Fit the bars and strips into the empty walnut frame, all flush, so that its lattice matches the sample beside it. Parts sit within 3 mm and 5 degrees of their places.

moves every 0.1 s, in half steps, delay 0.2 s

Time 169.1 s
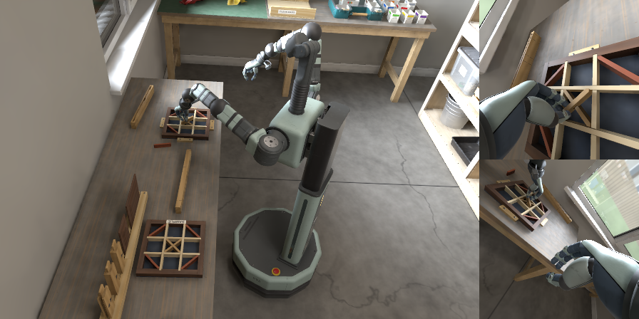C544 R531767690500600500401500516016t513525604i520554605m506554605r492534555e593677645 L446807640517598489574480436003t512469604i520454605m505453605r492464547e496737573

L503508495
L503508495
L503508497
L503508497
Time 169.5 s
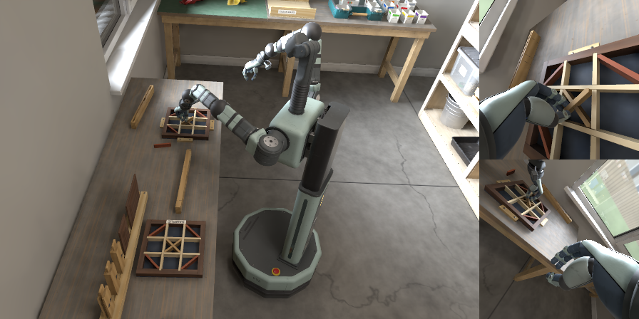C544 R531767690500600500401500516016t513525604i520554605m506554605r492534555e593677645 L446808640517598489574480436003t512469604i521455605m506453605r492464547e496738574

L505508494
L505508494
hold
L503498495500500500500
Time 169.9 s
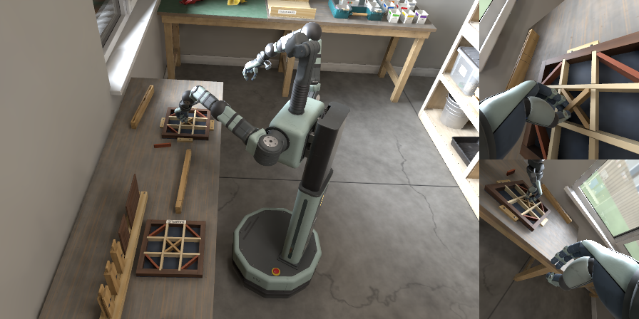C544 R531767690500600500401500516016t513525604i520554605m506554605r492534555e593677645 L446810640516598489574480436003t512470604i521455605m506454605r492464547e496740574

L503498495499500498500t503481493
hold
hold
hold
